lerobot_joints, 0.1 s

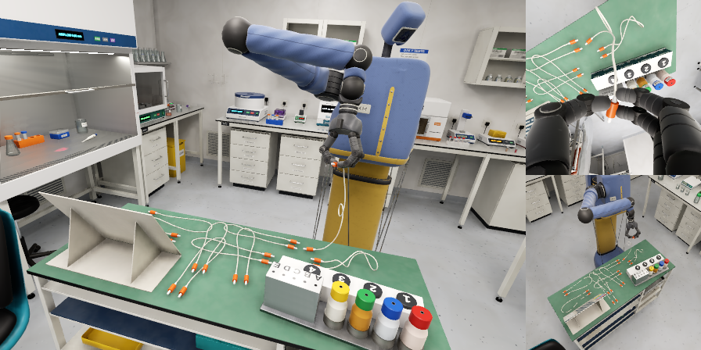R joints 111 32 -96 134 -84 -4 123, 623 -76 396, 34 3 -94, 34 93 15, 6, tips 0 -15 158, 15 12 160, -15 14 161. Torso joints 908. Base. Camera 1546 7 718, -86 -33 -38, -38 92 6
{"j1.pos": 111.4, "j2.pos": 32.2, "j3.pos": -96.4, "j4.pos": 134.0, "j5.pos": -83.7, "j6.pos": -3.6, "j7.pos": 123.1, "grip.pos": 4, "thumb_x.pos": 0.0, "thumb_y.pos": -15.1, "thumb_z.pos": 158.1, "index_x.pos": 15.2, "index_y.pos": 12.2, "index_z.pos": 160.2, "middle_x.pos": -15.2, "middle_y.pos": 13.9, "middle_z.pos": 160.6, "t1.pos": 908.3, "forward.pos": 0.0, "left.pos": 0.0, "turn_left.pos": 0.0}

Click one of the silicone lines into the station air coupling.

{"j1.pos": 117.5, "j2.pos": 31.7, "j3.pos": -96.0, "j4.pos": 133.6, "j5.pos": -83.8, "j6.pos": -0.2, "j7.pos": 113.5, "grip.pos": 0, "thumb_x.pos": 0.0, "thumb_y.pos": 0.7, "thumb_z.pos": 148.3, "index_x.pos": 15.2, "index_y.pos": -1.5, "index_z.pos": 152.4, "middle_x.pos": -15.2, "middle_y.pos": -1.0, "middle_z.pos": 152.7, "t1.pos": 909.4, "forward.pos": 0.0, "left.pos": 0.1, "turn_left.pos": 0.0}
